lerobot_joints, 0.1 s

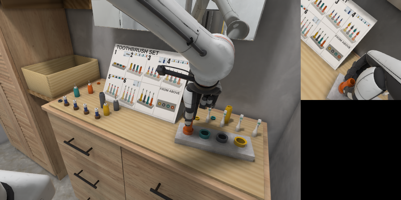R joints 64 23 100 34 50 -95, 435 -483 105, 1 5 -100, 97 -22 0, 18, tips 21 45 176, 34 82 178, 9 85 177, -14 61 79, -31 59 72. Torso joints 520. Camera -77 -392 455, 87 9 -49, 11 -99 2
{"j1.pos": 64.1, "j2.pos": 23.5, "j3.pos": 100.3, "j4.pos": 33.5, "j5.pos": 50.1, "j6.pos": -94.8, "grip.pos": 13, "thumb_x.pos": 21.3, "thumb_y.pos": 44.7, "thumb_z.pos": 176.5, "index_x.pos": 33.7, "index_y.pos": 81.8, "index_z.pos": 178.5, "middle_x.pos": 8.7, "middle_y.pos": 85.4, "middle_z.pos": 177.3, "ring_x.pos": -14.3, "ring_y.pos": 60.6, "ring_z.pos": 79.4, "little_x.pos": -31.0, "little_y.pos": 59.2, "little_z.pos": 72.2, "t1.pos": 520.5}

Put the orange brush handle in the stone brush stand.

{"j1.pos": 64.1, "j2.pos": 23.8, "j3.pos": 100.5, "j4.pos": 34.1, "j5.pos": 49.6, "j6.pos": -95.3, "grip.pos": 2, "thumb_x.pos": 22.4, "thumb_y.pos": 56.5, "thumb_z.pos": 173.5, "index_x.pos": 32.3, "index_y.pos": 74.8, "index_z.pos": 176.3, "middle_x.pos": 8.2, "middle_y.pos": 81.2, "middle_z.pos": 175.9, "ring_x.pos": -14.8, "ring_y.pos": 60.4, "ring_z.pos": 79.8, "little_x.pos": -30.4, "little_y.pos": 59.1, "little_z.pos": 72.2, "t1.pos": 520.5}
